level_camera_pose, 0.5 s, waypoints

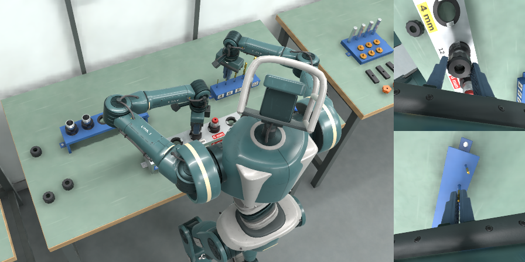R 212 1414 1266, 1 100 0, -83 0 55, 4. L 79 1365 963, 1 100 0, 6 0 100, 41. Base. Camera 2307, 5 82 57, 100 -6 0
R553854566501600500417500555004 L520841491501600500506500600041 B500500500

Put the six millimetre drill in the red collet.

R553854566501600500417500555000 L520842491501600500534500594032
